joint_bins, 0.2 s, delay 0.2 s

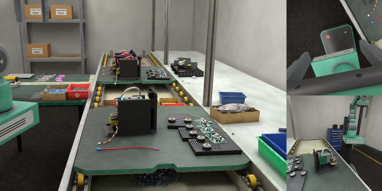R joints 2 -28 9 100 -2 98 2, 335 -9 622, 1 0 -100, -3 -100 0, 110. Torso joints 581. Camera -778 -740 646, 94 23 -26, 24 -97 1

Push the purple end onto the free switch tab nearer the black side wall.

156 90 206 88 80 126 164 164 128
